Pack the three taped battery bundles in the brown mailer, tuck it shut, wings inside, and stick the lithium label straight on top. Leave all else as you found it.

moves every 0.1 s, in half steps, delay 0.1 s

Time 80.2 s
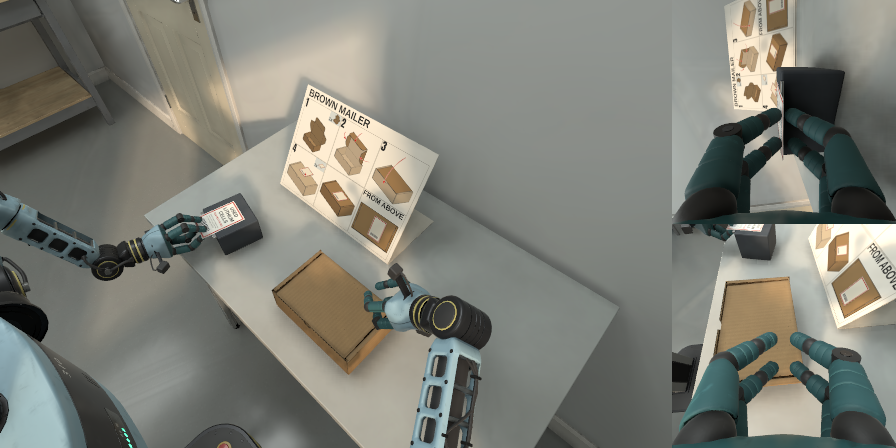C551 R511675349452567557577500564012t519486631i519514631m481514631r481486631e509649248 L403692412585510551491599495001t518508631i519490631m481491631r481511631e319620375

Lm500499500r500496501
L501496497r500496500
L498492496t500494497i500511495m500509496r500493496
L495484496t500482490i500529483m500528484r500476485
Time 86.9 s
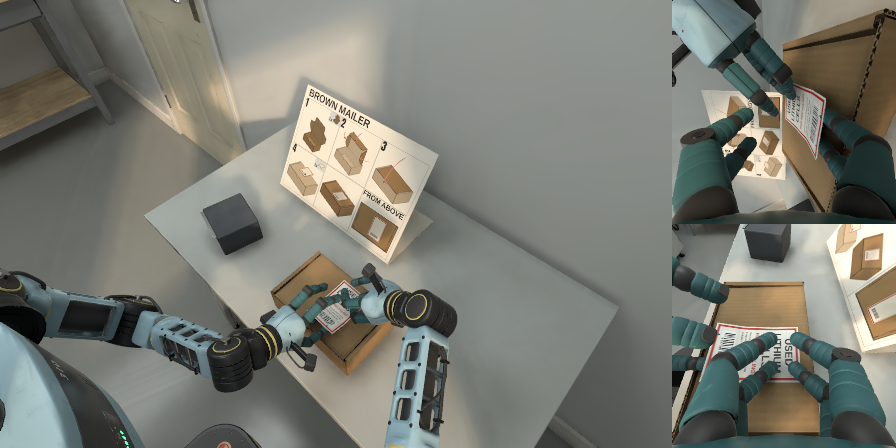C551 R500685357446564555571499571012t519486631i519514631m481512630r481485631e505654255 L484680347564541564471591471068t519545630i519460631m481460631r481545630e384683344

Rm500506503 L500504500t500486500i500518498m500518498r500479499
Rr500501500 L501500502t500479497i500527494m500527494r500469495
Rm500507503 L501494502t500486498i500518496m500518496r500478496
Lt500487498i500513497m500513497r500483496
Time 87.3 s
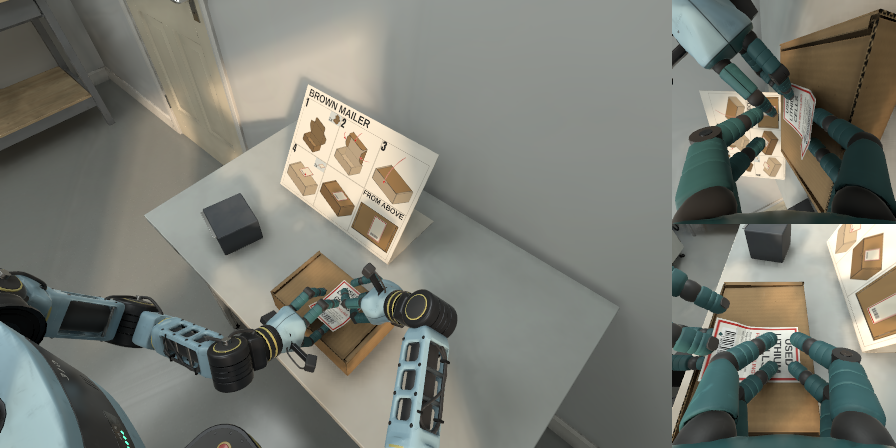C551 R500685357446564555571499571012t519486631i519514631m481512630r481485632e505654255 L484681347564542564470591470041t519533631i519475630m481475630r481530631e384684344

Rm500509503r500503499 Li500504500m500504500r500490498
Lt500494500i500499502m500500502r500493499
Rm500510503 Li500497502m500497502r500496499
Rm500511503r500503499 Lt500497500i500496502m500496502r500497500
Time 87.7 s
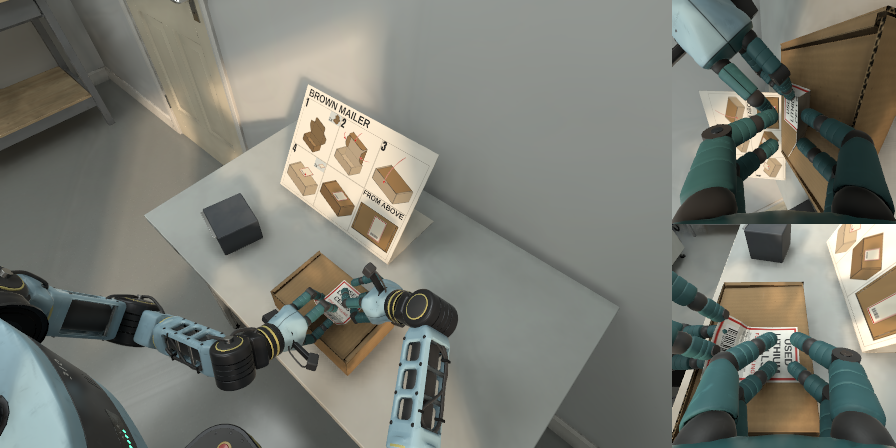C551 R500685357446564554571500571012t519486631i519514631m481512630r481485631e505654255 L484681348564542564470591470023t519525630i519486628m481486628r481523630e384683344

hold
Rm500511504 Li500497501m500497501r500497500
Rm500512504 Lt500498500r500498500
Lt500499500i500499501r500499500
